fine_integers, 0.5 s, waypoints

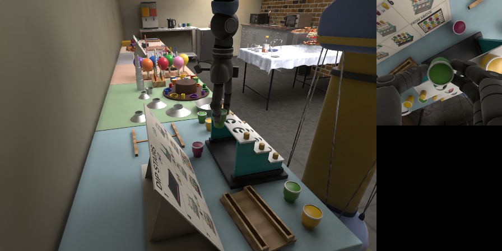R 682 -238 243, 2 1 -100, -87 -50 -2, 38, tips 0 -30 176, 15 30 178, -15 31 178. Base. Camera 1178 183 543, -57 -67 -47, -75 66 -3
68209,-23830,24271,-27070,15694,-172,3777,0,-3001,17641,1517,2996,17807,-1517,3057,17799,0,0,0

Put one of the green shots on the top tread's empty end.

64670,-18181,24881,-27323,15220,-214,2293,0,-2332,17458,1517,2339,17660,-1517,2563,17663,-2,-9,-8
